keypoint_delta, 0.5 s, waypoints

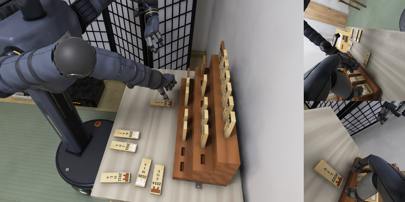R 38 699 648, 34 94 -3, 15 -2 99, 44, tips 15 17 124, 23 77 126, 7 76 126, -10 41 66, -21 39 59. L 5 588 848, 48 84 -24, 45 0 89, 44, tips 15 -17 124, 24 -76 125, 7 -76 125, -9 -40 66, -21 -39 59. Base. Camera 1585, -4 76 65, 100 5 0

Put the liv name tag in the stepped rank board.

R524537497416515508418515517t500500500i500499500r500500500l501500500 L500500500t500500500i500500500m500500500r500500499l500500500 B500500500
